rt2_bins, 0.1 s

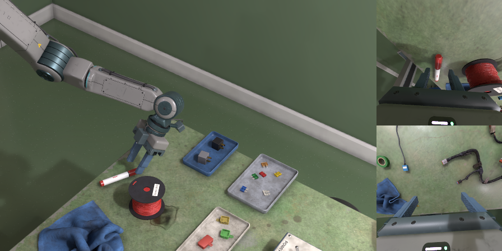R 724 -239 265, 0 0 -100, 0 -100 0, 110. L 532 430 44, -21 -46 -86, 91 -42 0, 46. Camera 1362 -578 1314, -41 64 -65, 82 58 5

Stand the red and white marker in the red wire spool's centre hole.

0 128 128 128 128 128 128 0 127 128 124 128 128 128 149
